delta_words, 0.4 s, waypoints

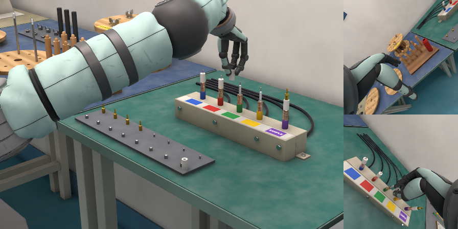R 124 386 1195, -1 100 -1, 75 1 66, 4, tips 13 30 104, 20 46 106, 5 47 105. L -519 254 1428, 0 100 0, -75 0 -66, 81, tips 13 10 103, 18 -89 104, 3 -90 105. Base. Camera 544, -1 38 93, 100 2 0

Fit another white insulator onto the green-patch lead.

R right 20 down 5 away 19 tipright 1 close 4t501507498i499496499m500496498 L right 0 tipaway 0 B500500500
